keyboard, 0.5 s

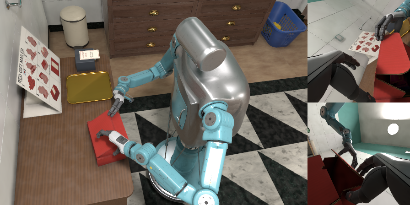R -119 1113 787, -46 34 -82, 25 -83 -49, 58, tips 15 11 124, 20 84 125, 4 83 125. L -110 1081 605, -51 85 15, 65 49 -58, 88, tips 15 5 125, 21 -99 126, 4 -99 125. Base. Camera 1234, 7 78 62, 100 -8 0

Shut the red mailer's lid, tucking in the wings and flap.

R> x1 index 1 -1 0 L> a25 f5 w6 k5 q4 l20 x1
